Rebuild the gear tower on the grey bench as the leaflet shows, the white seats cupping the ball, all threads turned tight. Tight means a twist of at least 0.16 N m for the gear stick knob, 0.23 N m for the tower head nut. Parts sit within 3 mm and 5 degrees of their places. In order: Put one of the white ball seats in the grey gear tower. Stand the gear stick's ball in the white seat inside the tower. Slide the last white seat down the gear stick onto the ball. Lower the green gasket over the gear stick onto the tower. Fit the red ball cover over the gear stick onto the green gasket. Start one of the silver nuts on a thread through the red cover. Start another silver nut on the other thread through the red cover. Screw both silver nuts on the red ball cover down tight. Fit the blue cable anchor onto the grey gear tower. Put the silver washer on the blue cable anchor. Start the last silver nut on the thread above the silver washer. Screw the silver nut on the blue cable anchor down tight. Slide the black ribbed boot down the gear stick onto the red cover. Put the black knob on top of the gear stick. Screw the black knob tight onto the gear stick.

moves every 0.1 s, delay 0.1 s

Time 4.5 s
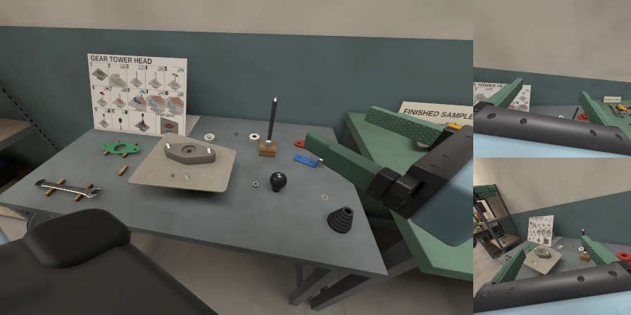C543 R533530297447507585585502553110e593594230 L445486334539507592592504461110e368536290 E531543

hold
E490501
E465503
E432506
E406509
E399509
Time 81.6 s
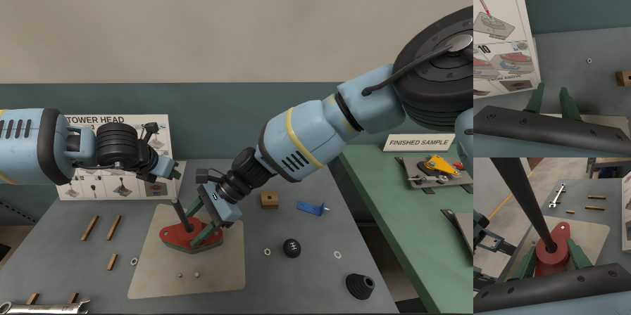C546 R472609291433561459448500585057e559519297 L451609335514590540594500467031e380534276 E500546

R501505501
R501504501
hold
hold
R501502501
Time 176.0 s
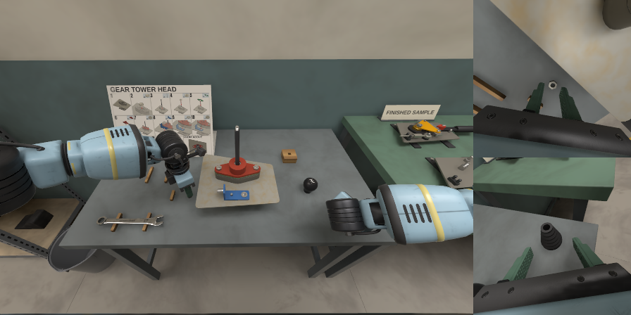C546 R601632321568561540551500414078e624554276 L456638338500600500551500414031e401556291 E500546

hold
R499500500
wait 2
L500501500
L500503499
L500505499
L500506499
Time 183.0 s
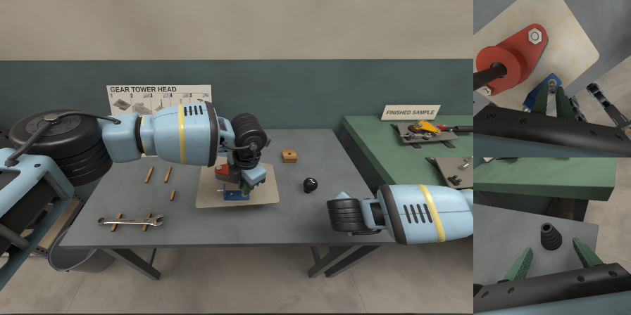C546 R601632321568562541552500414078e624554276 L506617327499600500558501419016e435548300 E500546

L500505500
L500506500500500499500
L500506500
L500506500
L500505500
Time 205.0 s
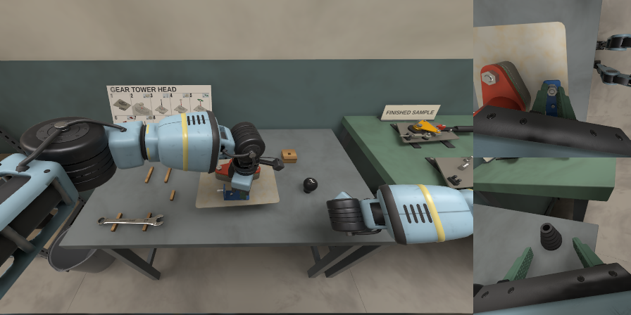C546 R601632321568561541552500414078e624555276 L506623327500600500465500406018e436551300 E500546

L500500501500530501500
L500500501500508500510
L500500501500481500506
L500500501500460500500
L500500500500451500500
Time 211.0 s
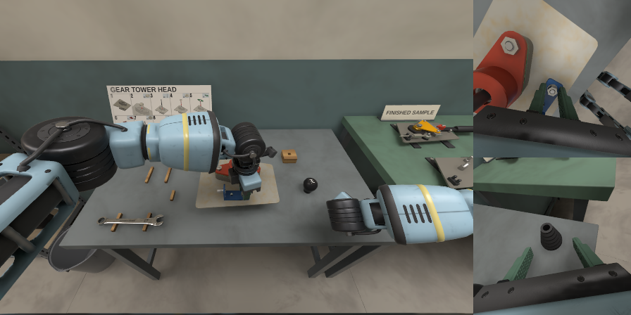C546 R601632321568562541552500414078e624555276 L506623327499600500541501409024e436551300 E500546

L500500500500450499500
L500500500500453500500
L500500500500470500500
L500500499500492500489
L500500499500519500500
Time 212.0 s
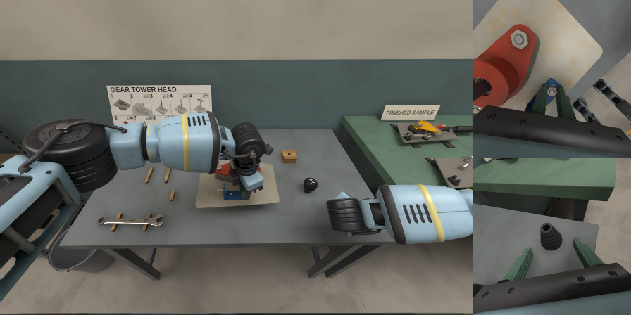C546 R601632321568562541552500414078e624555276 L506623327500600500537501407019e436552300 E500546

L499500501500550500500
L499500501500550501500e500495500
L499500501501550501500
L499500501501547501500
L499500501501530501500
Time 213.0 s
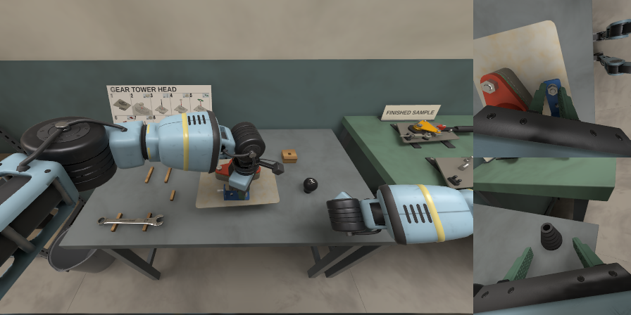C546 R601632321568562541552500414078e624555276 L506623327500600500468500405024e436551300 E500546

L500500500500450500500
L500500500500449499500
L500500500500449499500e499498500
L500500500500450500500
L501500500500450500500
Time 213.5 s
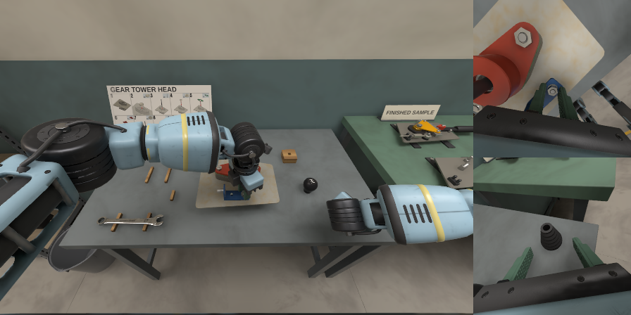C546 R601632321568561541552500414078e624555276 L506623327500600500557500418024e436552300 E500546

L500501500500453500500
L499500500500470500500
L500500500500492500489
L500500500500519500500
L500500500500540500500
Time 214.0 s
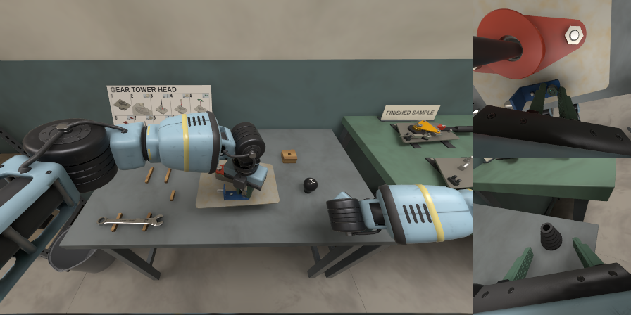C546 R601632321568562541552500414078e624555276 L506623327499600500589501454018e436552300 E500546

L500500500500549500500
L499500500500550500500
L499500500500550501500
L499500500501551501500
L499500500501551501500
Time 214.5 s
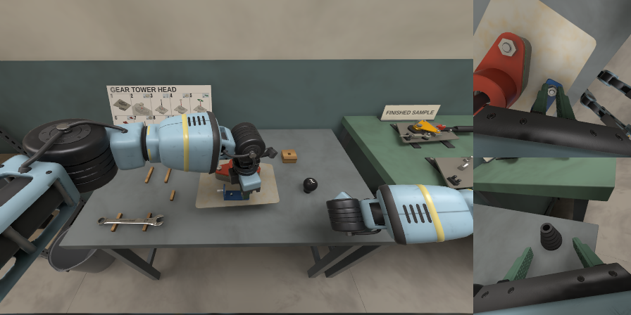C546 R601632321568562541552500414078e624555276 L506623327500600500520500402017e436552300 E500546

L499500501500551500500
L499500501500550501500
L499499501501547501500e501495501
L499499501501530500500
hold
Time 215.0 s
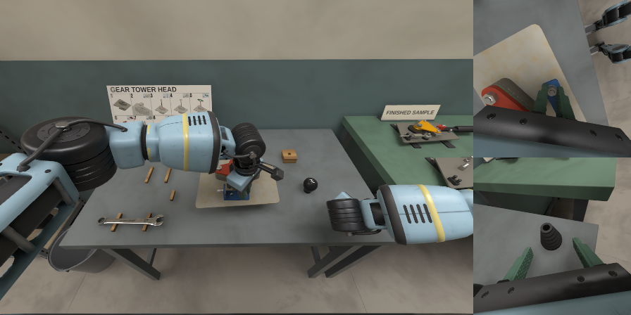C546 R601632321568562541552500414078e624554276 L506623327500600500437500423017e436551300 E500546

hold
hold
L499499502500479500510
L499499502500458500507
L500500501500449500500
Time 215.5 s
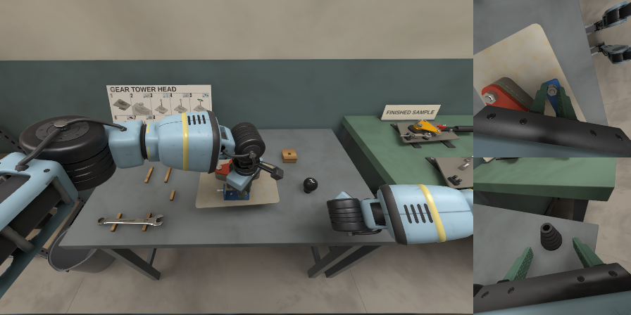C546 R601632321568562541552500414078e624554276 L506623327500600500442500418021e436551300 E500546

L500500500500449500500
L500500500500450500500
L500500500500449499500
L500500500500449499500
L500500500500450500500e500498500
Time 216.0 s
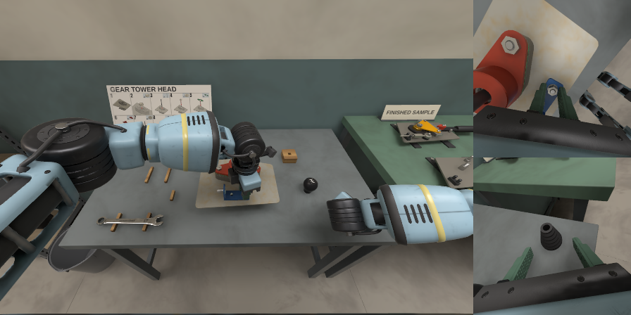C546 R601632321568562541552500414078e624554276 L506623327500600500541500409024e436552300 E500546

L501500499500450500500
L501500500500453500500
L500500500500470499500
L500500500500492500490
L500500500500519500500
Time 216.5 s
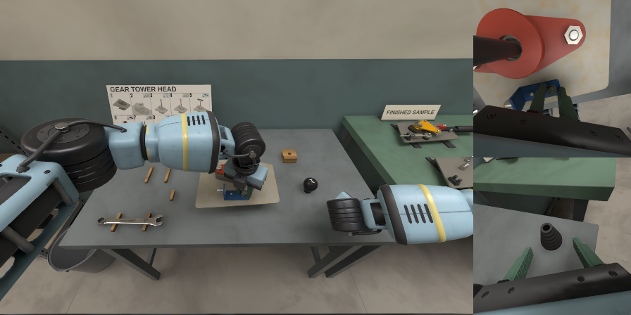C546 R601632321568562541552500414078e624554276 L506623327500600500591501458024e436552300 E500546

L500500500500539500500
L500500500500549500500
L500500500500551501500
L500500500501550501500
L499500500501550500500
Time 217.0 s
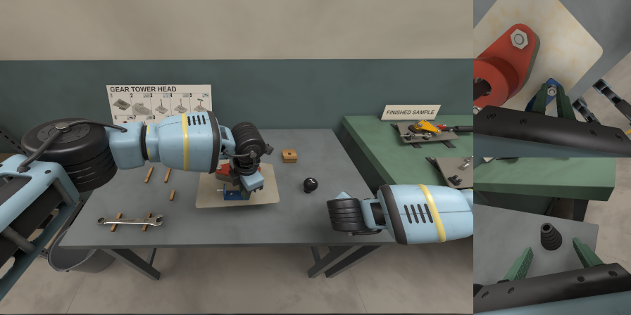C546 R601632321568562541552500414078e624554276 L506623327500600500546500411018e436552300 E500546

L499500501500551500500
L499500501500551501500e501496500
L499500501501550501500
L499500501501547501500
L499500501500530500500
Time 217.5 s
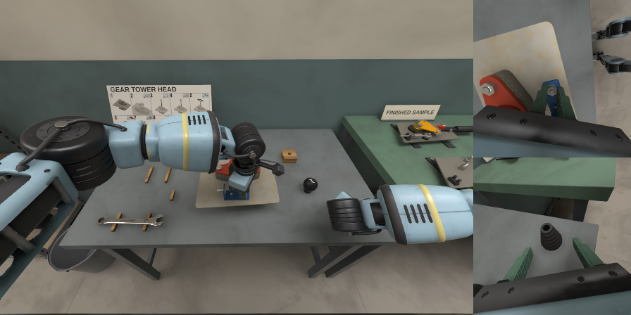C546 R601632321568562541552500414078e624554276 L506623327500600500449500414019e436551300 E500546

L500500500500493500500
L501500500500483500500
hold
hold
hold
L501500500500500500510
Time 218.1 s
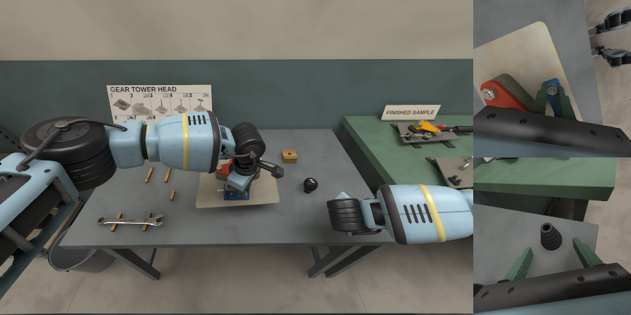C546 R601632321568561541552500414078e624554276 L506623327499600500448500415018e436551300 E500546

L501500500500500500506
L500500500500497500500
L499500500500481499500
L499500500500466499500
L500500500500474500500
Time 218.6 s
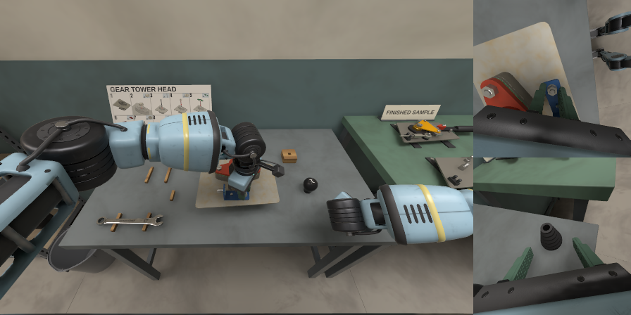C546 R601632321568562541552500414078e624554276 L506623327500600500458500409024e436551300 E500546

L500500500500492500483
L500500500500510500500
L500500500500520500500
L500500500500517500500
hold
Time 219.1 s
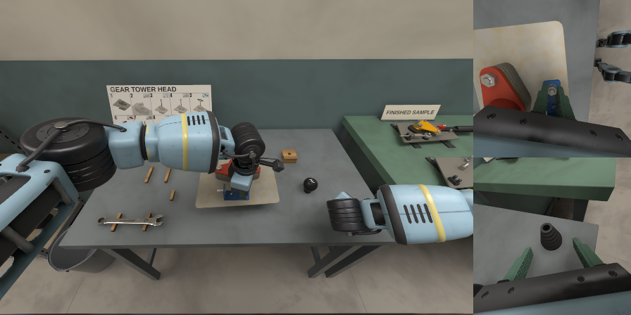C546 R601632321568562541552500414078e624554276 L506623327500600500466500406016e436551300 E500546

hold
hold
L500500500500501500511
hold
hold
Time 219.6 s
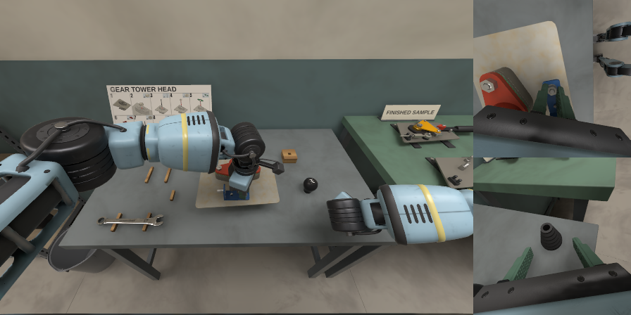C546 R601632321568562541552500414078e624554276 L506623327500600500461500408024e436551300 E500546

hold
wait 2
L500495500
L499488499
L494479497500498499500
L488472495499495498533
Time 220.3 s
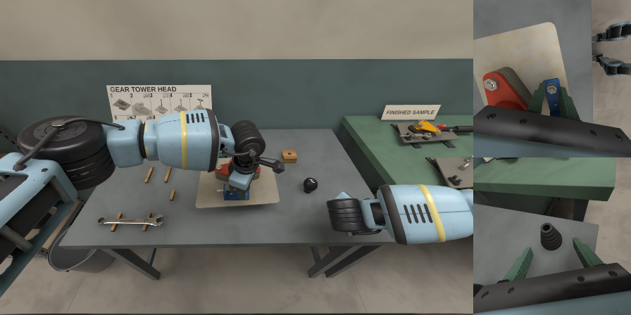C546 R601632321568562541552500414078e624554276 L506621326500600500460500408027e435550300 E500546

L480470490498492496500
L472472486498489494500
L466478484497486492500e448489489
L463484483497485491500
L462494482498485492500
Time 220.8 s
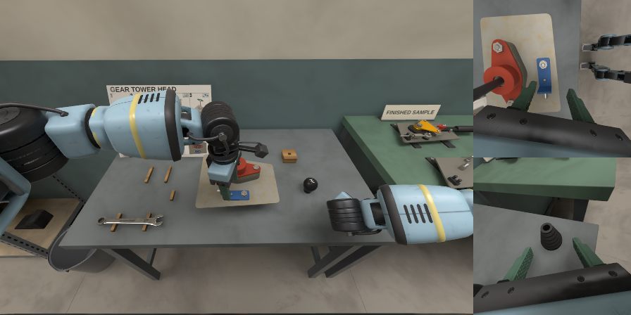C546 R601632321568562541552500414078e624554276 L494606321509600499477501403060e416543297 E500546

L463504483499485492500
L468510486499486492500
L474511489499489494500
L482508493499493496500
L490505496499496498500
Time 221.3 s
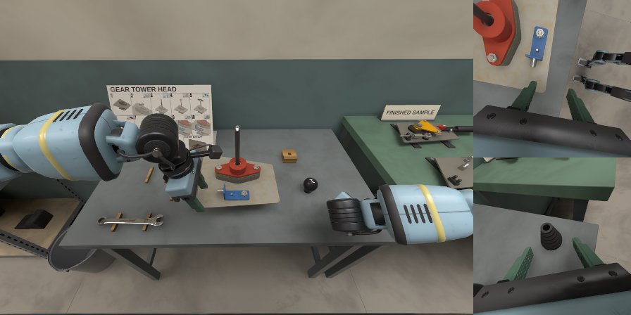C546 R601632321568561541552500414078e624554276 L476608313524597501502501400060e391546286 E500546

L495502498500498499500
hold
hold
hold
R503503503
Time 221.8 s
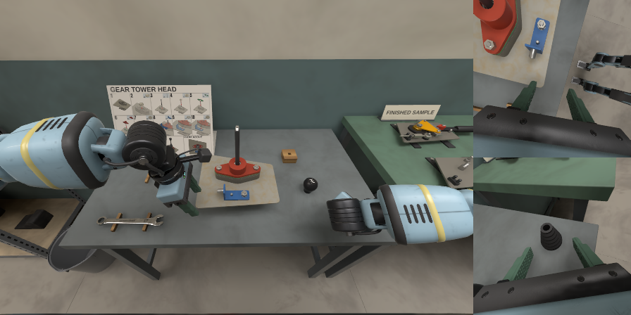C546 R601632321568562541552500414078e624554276 L473609311526597502506500400060e387548283 E500546

R507507507
R513512510
R517515511
R516514510
R512511507
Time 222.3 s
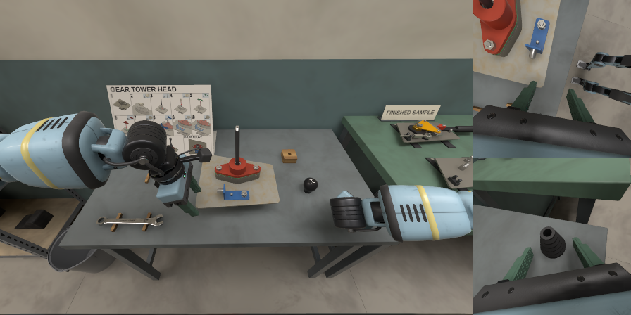C546 R607638325568561540551500414078e624556275 L473609311526597502506500400060e387548283 E500546

R507507504
R504504502
R502501501
hold
hold
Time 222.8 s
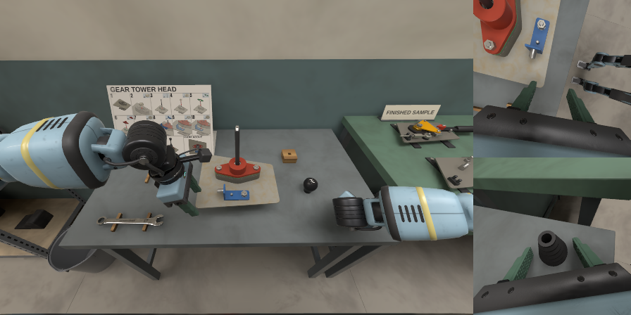C546 R610640327568562541552500414078e625557274 L473609311526597502506500400060e387548283 E500546

R500500500500501500470
hold
hold
hold
hold
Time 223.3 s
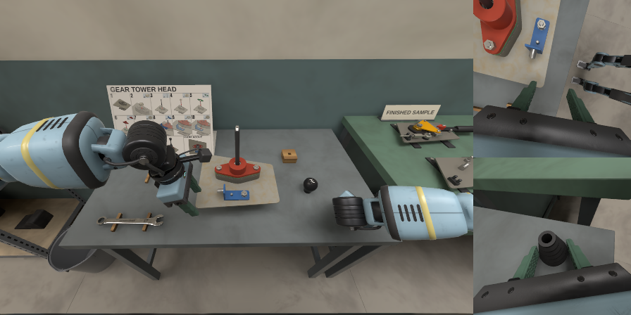C546 R610640327568562540551500414055e624557275 L473609311526597502506500400060e387548283 E500546

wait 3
R499494501
R498486501501499500500
R494475503501495500500e506485496
R487467507500491500500e507480496
R476464513500484501500e505479497
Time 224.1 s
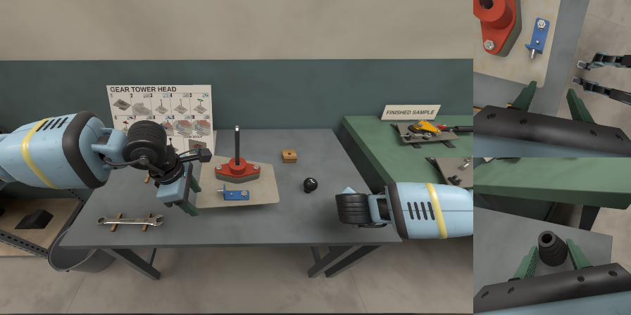C546 R608633328566561544555500417055e626554274 L473609311526597502506500400060e387548283 E500546

R467466517500478500500e502481499
R462466519500475500500e500481500
R459466520500474500500e501481499
R458465519501473501500e502480497
R458465517501473501500
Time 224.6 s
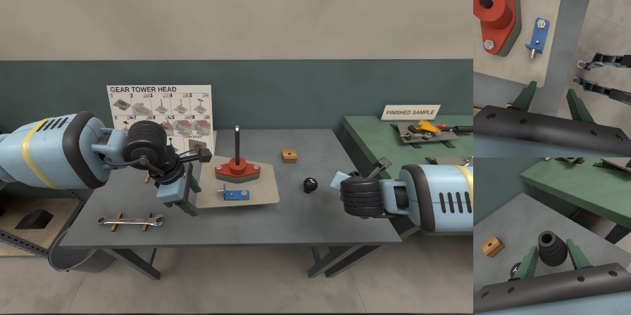C546 R589614337542561567584500446055e628544273 L473609311526597502506500400060e387548283 E500546

R458465513500473500500
R456464510500473500500
R456464506501473501500e503482493
R456464503501473501500e504488492
R456464499500472500500
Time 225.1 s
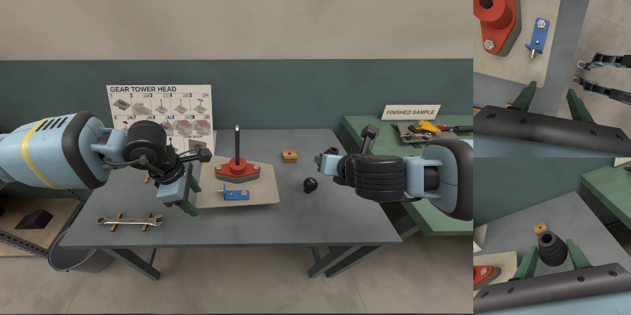C546 R566594342505561579600500494055e629533270 L473609311526597502506500400060e387547283 E500546

R456464496500472500500
R456464492501473501500
R456464489501473501500e498478495
R457465487500473500500e493474498
R457465486500473500500e491473499
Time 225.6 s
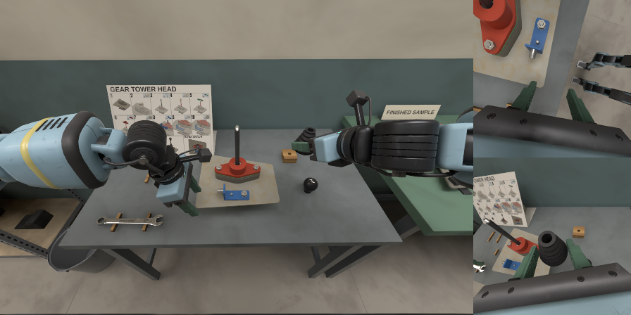C546 R542575338466561572590500543055e629525267 L473609311526597502506500400060e387547283 E500546

R457469488500476501500
R459477491500481500500e486487511
R462487495500488500500
R466497498500493500500
R475501500 L500501500
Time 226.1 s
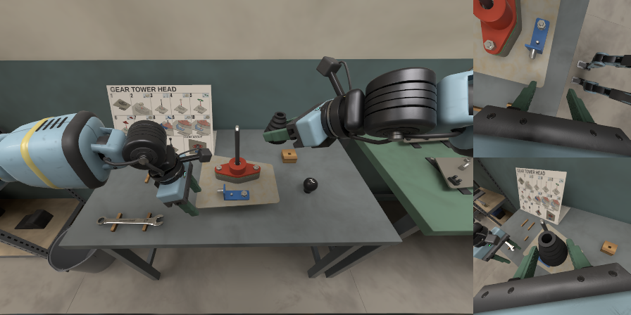C546 R520564333444562556571500571055e622515271 L473609311526597502506500400060e387547283 E500546

R485502501
hold
R499500500
hold
hold
hold
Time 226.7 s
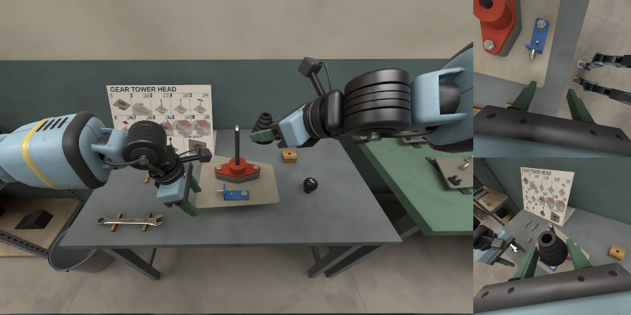C546 R515564333443561555569500572055e617515276 L473609311526597502506500400060e387548283 E500546

R496501504
R491501509
R483500517e481496514
R476499524e473494518
R474500526e471496519
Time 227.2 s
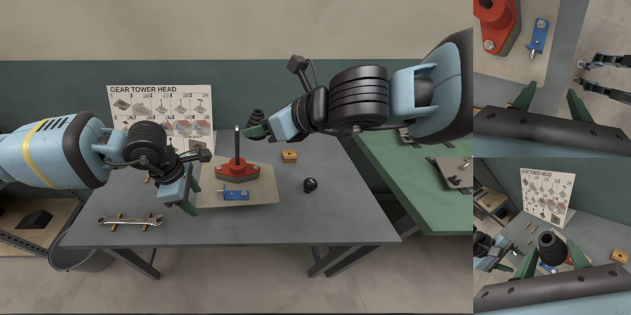C546 R511565337443561555569500572055e613515279 L473609311526597502506500400060e387548283 E500546

R477503524
R483506517
R489513511
R495521505
R499529502e497518508
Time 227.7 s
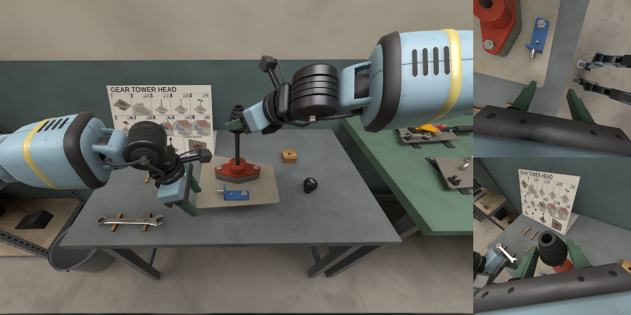C546 R499569348443561555569499572055e601516288 L473609311526597502506500400060e388548283 E500546

R501534500499500500500
R501536500
R501537501
R502539501e500528506
R503536501
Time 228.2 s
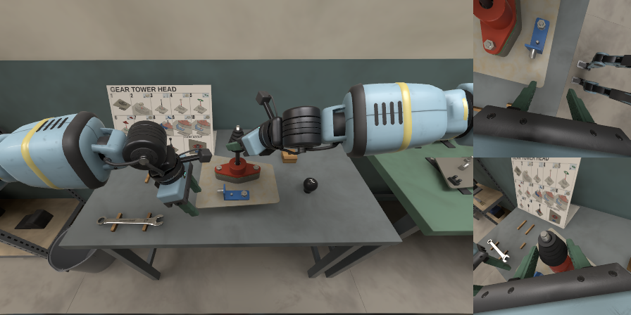C546 R500587348443562554569500572055e600528292 L473609311526597502506500400060e387548283 E500546

R502531501
R502522501
R502513501
R502506501
R502502501500501500500
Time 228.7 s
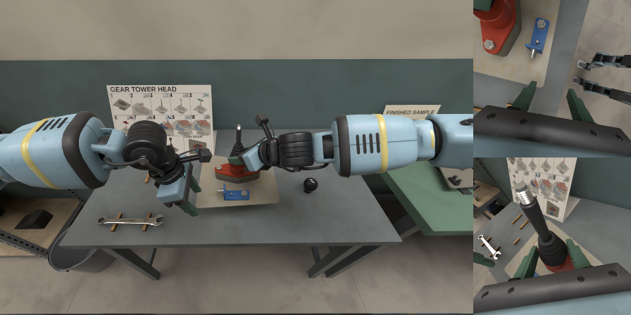C546 R500600348443562554569500572055e600539293 L473609311526597502506500400060e388548283 E500546

R502500501
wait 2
R502501501
R502502501
R502503501
R502504501
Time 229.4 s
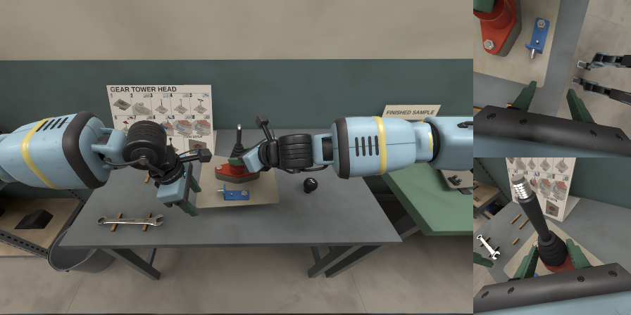C546 R500601348443562554569500572055e601541293 L473609311526597502506500400060e388548283 E500546

R501505501501500500500
R501504501e500501500
R502504501
R502503501
R502504501
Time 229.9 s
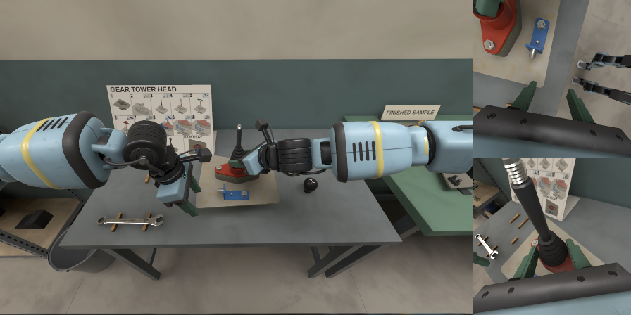C546 R500603348443561555569500572055e600542293 L473609311526597502506500400060e387548283 E500546

hold
hold
R500500500500500500500
hold
hold
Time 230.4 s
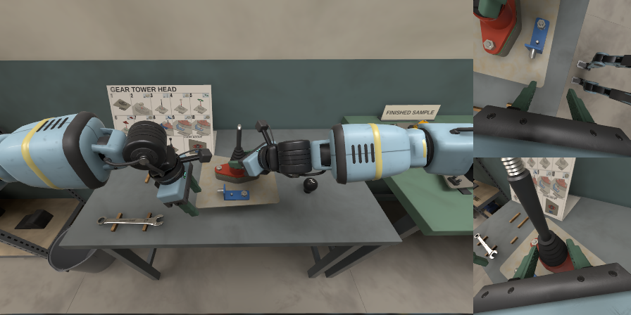C546 R500604348443561555569499572055e601543293 L473609311526597502506500400060e388548283 E500546

hold
R501500500500500500519
hold
hold
R499500500
hold
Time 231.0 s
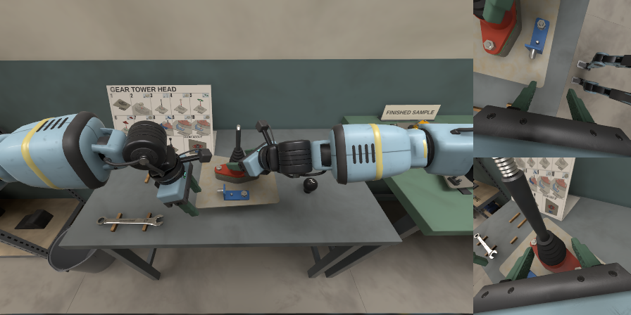C546 R500604348443561555569499572074e601543293 L473609311526597502506500400060e387548283 E500546

hold
hold
R506499495499501500500
R512497490
R522494482499500500500
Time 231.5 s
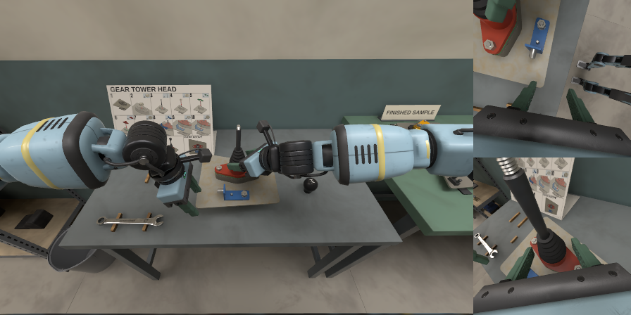C546 R501604348443561555569500572074e601543293 L473609311526597502506500400060e388548283 E500546

R530493477498500498496e528488483
R537498480494502495500e524478483
R542506487490504491500e516471486
R548514497486505487500
R554520503482507484500e504477493
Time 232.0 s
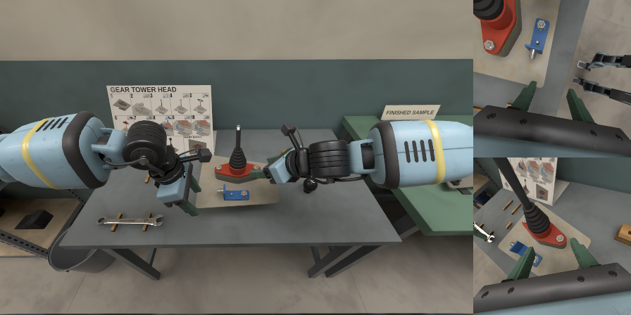C546 R521603339452572550572500569070e613535285 L473609311526597502506500400060e387547283 E500546

R556519506481508484500e503489495
R557521504479507484500e504501497
R557520503479507484500e502502499
R555521501478507485500e496503504
R550516503480506487500
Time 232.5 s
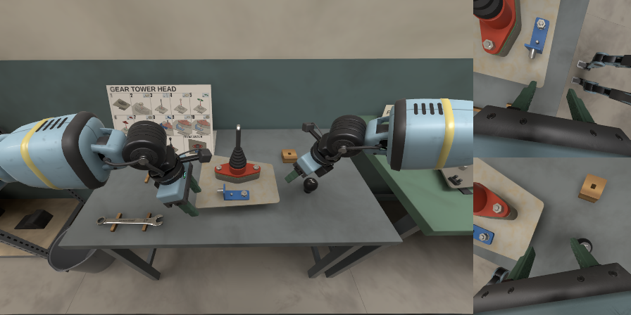C546 R548613341479594527581501559070e616530282 L473609311526597502506500400060e387548283 E500546

R544516503482505488500
R532517504487504491500
R519517507491503494500
R508515507
R500511507499501499500
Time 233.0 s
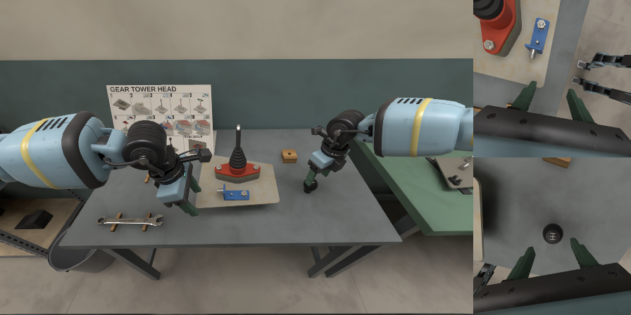C546 R569623344499600499586501551070e611534286 L473609311526597502506500400060e387547283 E500546

R498506504
hold
hold
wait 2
R500506501500500499500
R500512501
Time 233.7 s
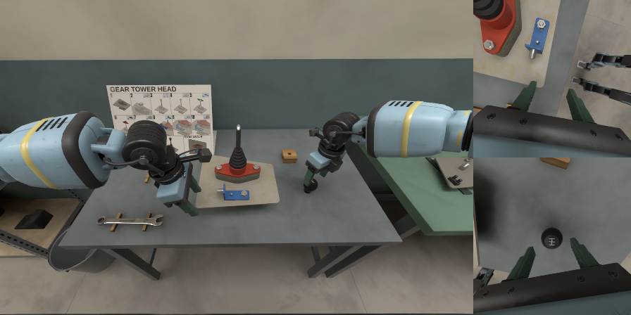C546 R568625345500600499586501551070e609537288 L473609311526597502506500400060e387547283 E500546

R499521502501499500500
R499526502501499500500
R500525501
R500518501
R500511500
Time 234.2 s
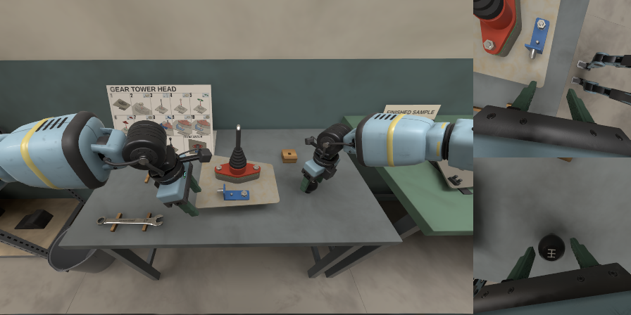C546 R568635346501600500586500551070e606543290 L473609311526597502506500400060e387547283 E500546

R500507500
R500503500
hold
hold
R500500500500500500474
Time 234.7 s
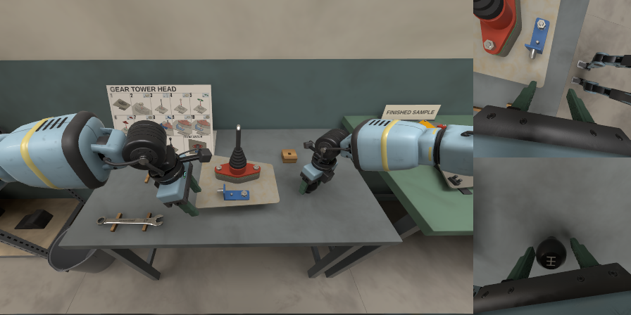C546 R568639346501600500586500551070e606545290 L473609311526597502506500400060e387547283 E500546

hold
hold
hold
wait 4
R500493500
R498484500
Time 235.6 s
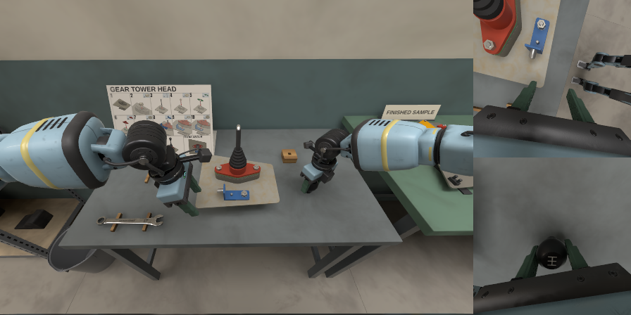C546 R568639346501600500586500551049e606545291 L473609311526597502506500400060e387547283 E500546

R493470500
R487461499
R477455499500501500500
R470455498499502501500
R466456498
